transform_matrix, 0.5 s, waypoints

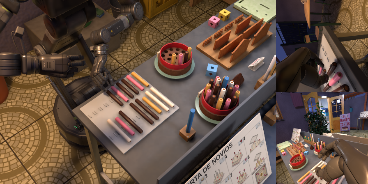R 410 -248 1157, -15 78 -61, 88 39 28, 24, tips 15 27 124, 23 66 126, 7 66 125, -10 40 66, -21 39 60. L 374 -105 856, 75 8 -66, -9 100 2, 11, tips 15 -28 124, 15 -66 125, 6 -43 74, -10 -41 66, -22 -39 60. Base. Camera 1104 -602 1932, -45 42 -79, 68 73 0
right matrix: -0.456 0.877 -0.150 0.410 0.491 0.389 0.780 -0.248 0.742 0.282 -0.608 1.157; gripper: 0.024; thumb: 0.015 0.027 0.124; index: 0.023 0.066 0.126; middle: 0.007 0.066 0.125; ring: -0.010 0.040 0.066; little: -0.021 0.039 0.060
left matrix: -0.661 -0.091 0.745 0.374 -0.044 0.996 0.082 -0.105 -0.749 0.021 -0.662 0.856; gripper: 0.011; thumb: 0.015 -0.028 0.124; index: 0.015 -0.066 0.125; middle: 0.006 -0.043 0.074; ring: -0.010 -0.041 0.066; little: -0.022 -0.039 0.060
base: 0.000 0.000 0.000

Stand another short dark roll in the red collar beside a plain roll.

right matrix: -0.457 0.877 -0.150 0.411 0.491 0.389 0.779 -0.248 0.742 0.282 -0.609 1.157; middle: 0.007 0.065 0.125
left matrix: -0.636 -0.057 0.769 0.369 0.002 0.997 0.076 -0.114 -0.772 0.050 -0.634 0.843; index: 0.015 -0.065 0.125; ring: -0.010 -0.041 0.065; little: -0.021 -0.039 0.060
